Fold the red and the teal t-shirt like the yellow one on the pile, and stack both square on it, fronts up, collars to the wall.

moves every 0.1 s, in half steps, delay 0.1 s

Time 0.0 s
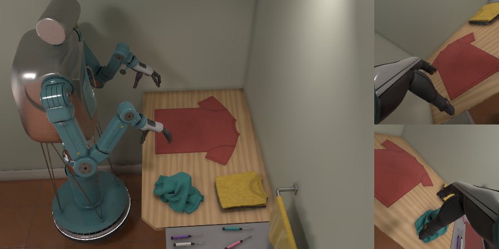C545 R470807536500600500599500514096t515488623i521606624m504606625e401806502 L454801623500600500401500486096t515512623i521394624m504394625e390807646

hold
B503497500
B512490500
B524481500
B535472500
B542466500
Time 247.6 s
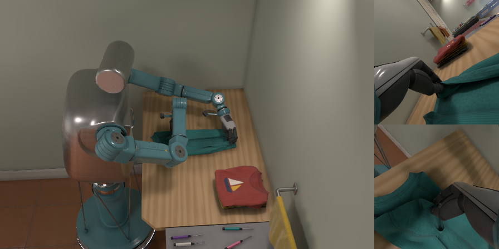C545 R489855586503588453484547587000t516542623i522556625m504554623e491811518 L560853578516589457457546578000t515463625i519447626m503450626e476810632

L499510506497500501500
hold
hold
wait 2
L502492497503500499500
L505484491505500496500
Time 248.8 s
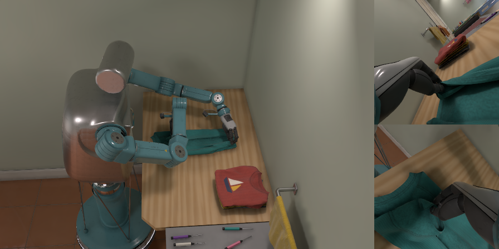C545 R489855586503588453484547587000t516542623i522556625m504554623e491811518 L561850575521590461457544579000t515463625i519447626m503450626e476810633

L506486473508498493500
L506492469510498494500e510486494
L507498467511498497500e515482490
L509498464512500500500e518482476
L508500461513500501500
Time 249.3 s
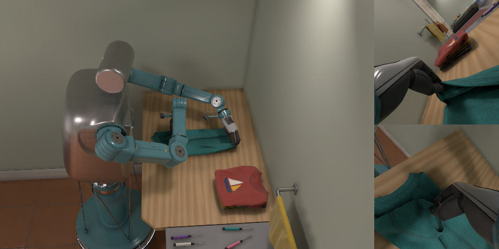C545 R489855586503588453484547587000t516542623i522556625m504554623e491811518 L563847568525592470458538582000t515463625i519447626m503450626e479806630

L508498458513500501500
L507500463513500501500
L505502466512500500500
L503508470509500501500
L504512472506500501500
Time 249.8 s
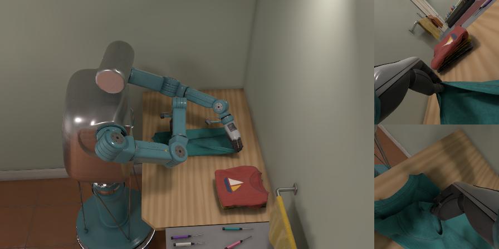C545 R489855586503588453484547587000t516542623i522556625m504554623e491811518 L565848559524595480458528586000t515463625i519447626m503450626e483802622

R500500500 L503518474504500500500
L501522478504500500500
L501524482504500500500
L502524485504500500500i501516494
L499522486504500500500
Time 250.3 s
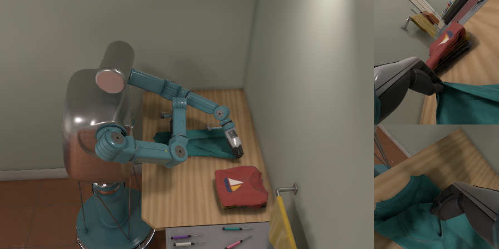C545 R489855586503588453484547587000t516542623i522556625m504554623e491811518 L566853553523596485458524587000t515463625i519447626m503450626e484802614

L501514491
Lt502476491m502508496e503494499
hold
hold
hold
